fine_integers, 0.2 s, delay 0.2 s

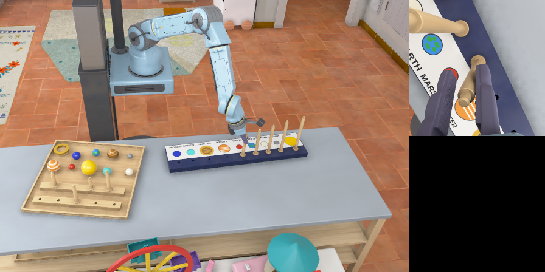R 437 -495 111, 41 -9 -91, -20 -98 1, 22. Camera 27 -1695 1199, 15 75 -65, 99 -15 5
43668,-49465,11130,30028,-3077,6638,2214

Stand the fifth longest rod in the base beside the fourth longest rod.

43531,-49720,14035,30046,-3069,6633,2214
